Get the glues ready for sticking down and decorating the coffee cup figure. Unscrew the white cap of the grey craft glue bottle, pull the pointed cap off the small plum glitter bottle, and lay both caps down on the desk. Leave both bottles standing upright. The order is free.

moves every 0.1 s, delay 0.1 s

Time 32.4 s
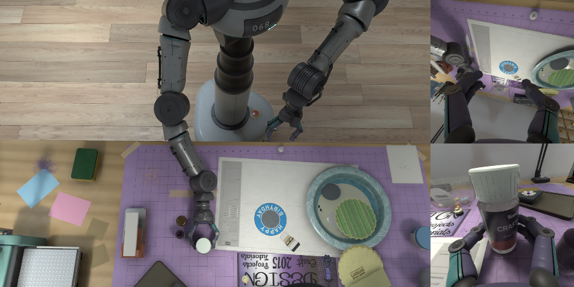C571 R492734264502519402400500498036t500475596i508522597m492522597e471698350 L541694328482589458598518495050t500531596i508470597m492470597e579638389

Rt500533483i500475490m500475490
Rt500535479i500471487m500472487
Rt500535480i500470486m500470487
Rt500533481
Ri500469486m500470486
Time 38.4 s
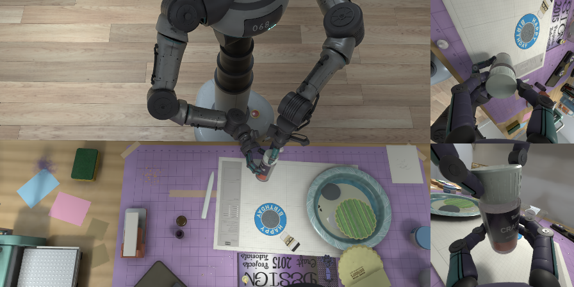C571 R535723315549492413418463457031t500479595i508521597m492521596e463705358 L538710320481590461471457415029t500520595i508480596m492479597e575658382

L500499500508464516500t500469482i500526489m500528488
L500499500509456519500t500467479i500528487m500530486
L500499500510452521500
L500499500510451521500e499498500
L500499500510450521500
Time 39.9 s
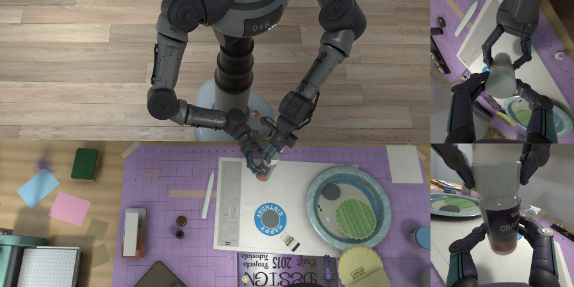C571 R535723315549492413418463457031t500479595i508521597m492521596e463705358 L538710320480590461563542565028t500519595i508480596m492479597e572651382

L500499500511450521500
L500499501511451521500
L500500501510451521500
L501500501510451521500
L501500501511451521500
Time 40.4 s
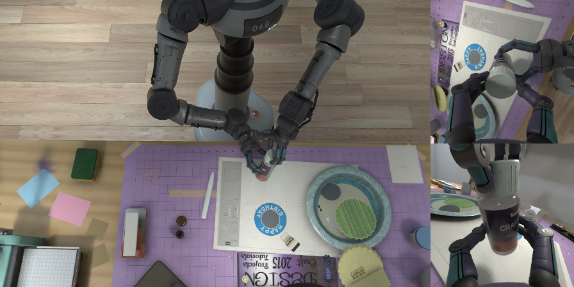C571 R535723315549492413418463457031t500478595i508521597m492521596e463705358 L538710320481590460470533589028t500519595i508480596m492479597e568648383

L500499501511451521500
L500499501510451521500e494495501
L500500501510451521500
L500500501510453521500
L500499501509461517500
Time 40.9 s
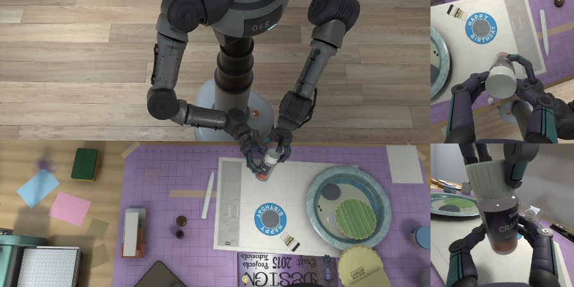C571 R535724315549492413418463457031t500478595i508520596m492521596e463705358 L538710320482590461405494531028t500519595i508480596m492479597e564645383

L500500501506472512500
L500500500503485506500
L500499500501495502500t500472486i500524490m500526489
Lt500476489i500521492m500523491
hold
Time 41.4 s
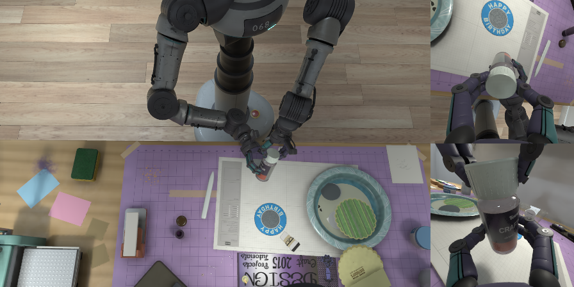C571 R535723315549492413418463457031t500478595i508520596m492520596e463705358 L538710320482590461404475487028t500520595i508480596m492479597e561644383

Lt500478491i500519494m500520493
L501499501t500482495i500515496m500516495
L501498501t500485496i500513497m500514496
L501495502t500487497i500511498m500512497
L501492504t500488497i500509498m500510497
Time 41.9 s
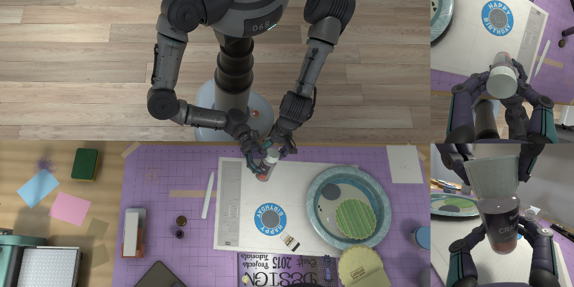C571 R535723315549492413418463457031t500478595i508520597m492520596e463705358 L538709321482590461404475487030t500521596i508481596m492480597e562644383

L502489505t500489498i500507498m500509498
L502489505t500490498m500508498
L502491504i500506498m500507498
L501494503t500490498i500506499
Lt500491498
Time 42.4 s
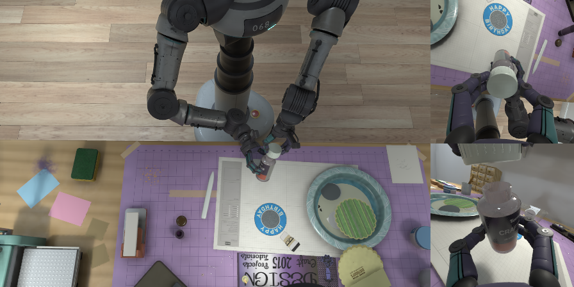C571 R535723315549492413418463457031t500478595i508520596m492520596e463705358 L539705323482590461404475487031t500522596i508480596m492479597e563639385

Li500506499m500507499
L500499500i500506499
hold
hold
hold
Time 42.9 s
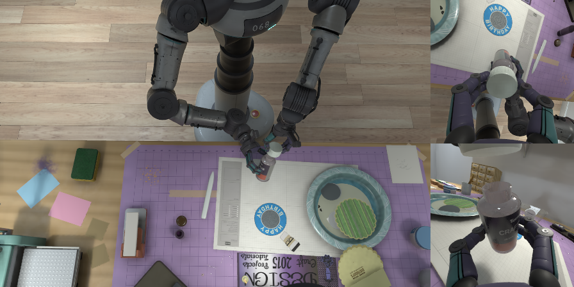C571 R535723315549492413418463457031t500478595i508520596m492520596e463705358 L539704323482590461404475487031t500522596i508480597m492479597e563638386

R496499496501501499500
R490498490502503498500 Lt500492499
R482496481504506497500
R475496474507508496500
R470495468509510495500e487490497 L501501501
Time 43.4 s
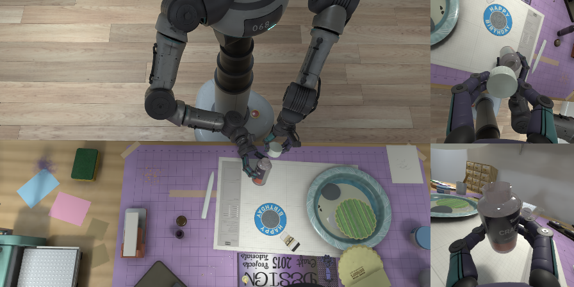C571 R531723311545493411415467460031t500478595i508520596m492520596e461703357 L539704323482590461404475487031t500522596i508480597m492479597e563638386

R467494464509511494500e487490497 L503503502500501499500
R465494463509511494500e488488496 L508508504499502497500
R465494463509511494500e490487495 L513513506499504495500
R465494463510511494500e492487495 L518518509499506493500
R465495463510511494500 L521523511499507492500
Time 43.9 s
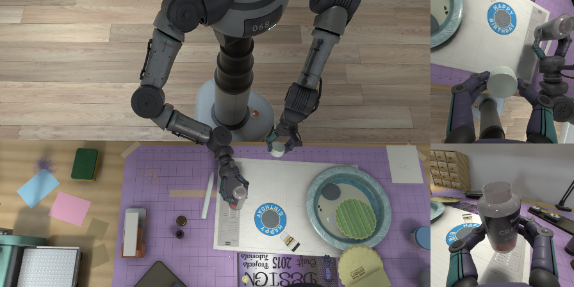C571 R513720292527505404406482473031t500478595i508520596m492520596e455697355 L542707324484591461403479490031t500522597i508480597m492479597e564638386

R467498464509511494500 L523525512498507491500
R471503464508511495500t500534480i500471487m500471488 L524526513498507491500
R476512465508510495500 L524525513498508491500
R481520468508509495500 L524525512498508491500
R487523475506507497500 L524526512498508491500
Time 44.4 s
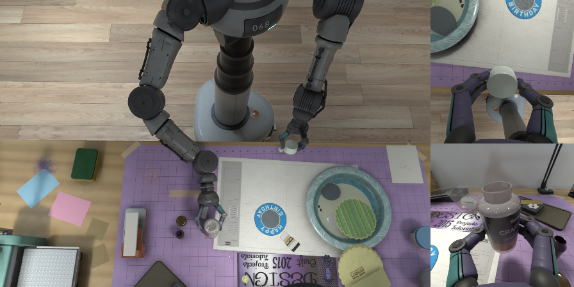C571 R496722272509519402401495490031t500478595i508520597m492521596e456693351 L555720331493591459400494504031t500522597i508480597m492479597e566640385

R492523482504505498500 L523525512498507491500
R496518489 L520523510498506492500
R498513495501501499500 L515520507499505494500
R499508499 L510516504499503496500
R499504500 L505512501
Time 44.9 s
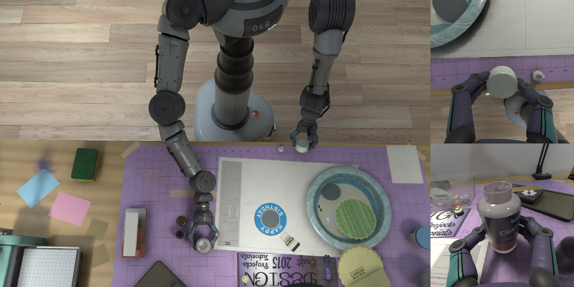C571 R492733263503526403400500497031t500479595i508521597m492521596e469696349 L566733336501590457402509516031t500522597i508480597m492479597e563646383

L502509499
R500500501 L501507497
L500506496
L500505497
L500503498t500490497
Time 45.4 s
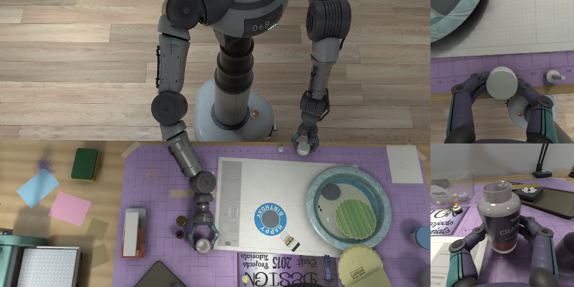C571 R492734263503526403400500497031t500479595i508521597m492521596e470697349 L567738335502590456402511517031t500522597i508480597m492479597e563651381

R500500500t500528487i500477491m500477492 L500501499t500494498i500504499m500504499
Rt500510497i500492498m500492498 L500501499t500498500i500501500m500501500
Rt500499500i500500501m500500501 Lt500501500i500499500m500499500
Ri500501500m500501500
Lt500501500i500499500m500499500
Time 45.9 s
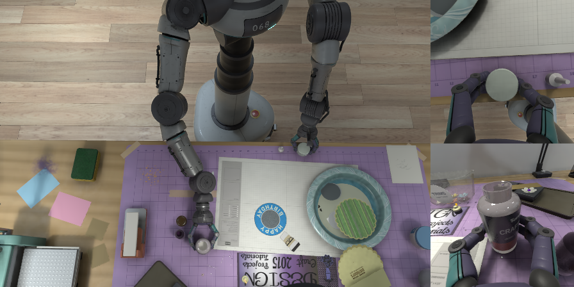C571 R492734263503526403400500497033t500477595i508522597m492522597e470697349 L567739334502590456402511517032t500523596i508479597m492479597e564652381

Rt500499500m500500499 Lt500501500i500499500m500499500
Rt500498500i500502500m500502500 Lt500503500i500497500m500497500
Rt500494500i500507500m500507500 Lt500506500i500493500m500494500
Rt500493501
Rt500496501i500505500m500504500
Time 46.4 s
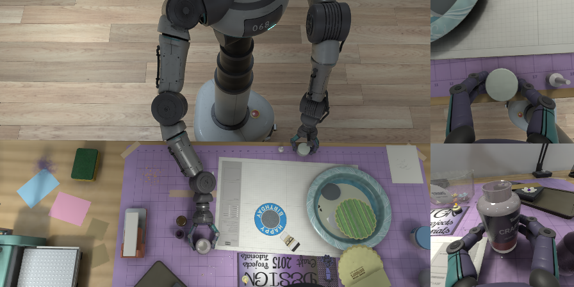C571 R492734263503526403400500497040t500474595i508525597m492525597e470697349 L567739334502590456402511517038t500526596i508476597m492476597e564653381

hold
hold
hold
hold
R500499503 L500497501
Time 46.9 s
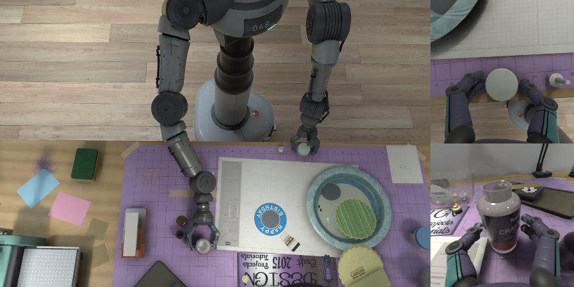C571 R492734263503526403400500497048t500470596i508529597m492529597e470697349 L567739334502590456402511517046t500529596i508472597m492472597e564652381

R500498507 L500493502
R499497513 L499487503
R499495519e476502508 L499482505t500502500i500498500m500498500
R499490523 L500476507t500505500i500494500m500494500
R499485525t500498500i500502500m500502500 L500471508t500507500i500492500m500492500
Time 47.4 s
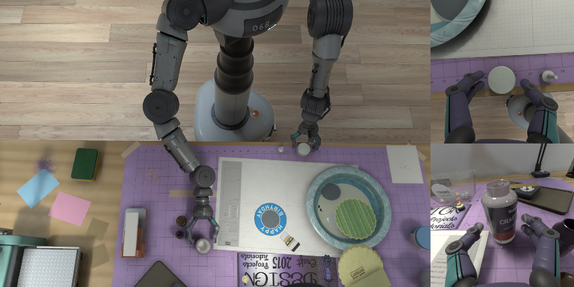C571 R492733268503526403400500497048t500470596i508529597m492529597e463697351 L567734336502590456402511517046t500530596i508472597m492472597e563648382

R499480527t500495500i500505500m500506500 L500467509
R500477527t500494500i500506500 L499465510
R500477525 L499465510
R500478522 L499468510
R500484517 L500476507
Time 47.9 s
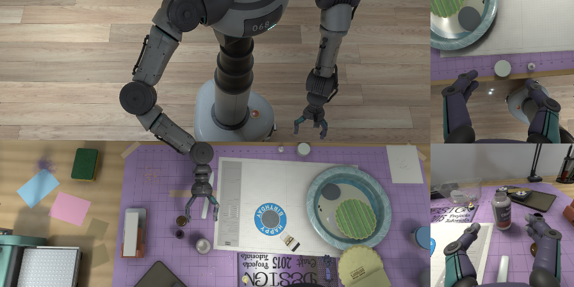C571 R491722282502526403400500498058t500465596i508535597m492534597e449692355 L567717340502590456402511517061t500536596i508464597m492464597e564632389

R500490511 L500484505
R501495505 L500492502500501500500
hold
hold
R500500500
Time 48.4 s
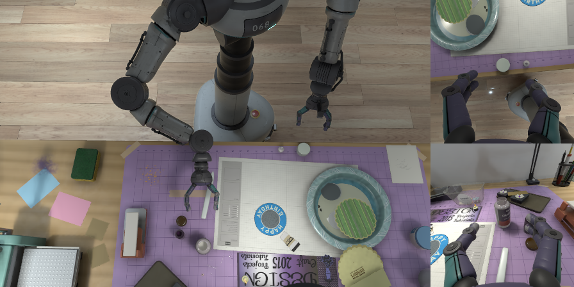C571 R491718287502526403400500497060t500464596i508535597m492535597e445689356 L567709343502590456402511518061t500536596i508464597m492464597e566626394

hold
hold
hold
hold
hold
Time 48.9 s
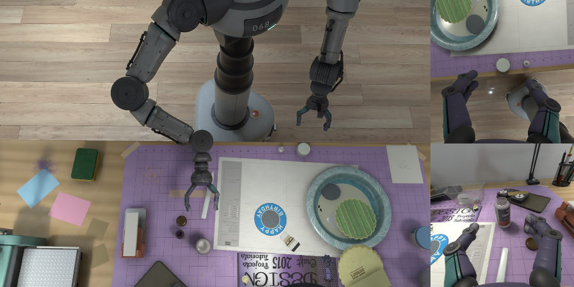C571 R491718287503526403400500497060t500464596i508535597m492535597e445689356 L567710343502590456402511518061t500536596i508464597m492464597e566626394

hold
hold
hold
hold
hold
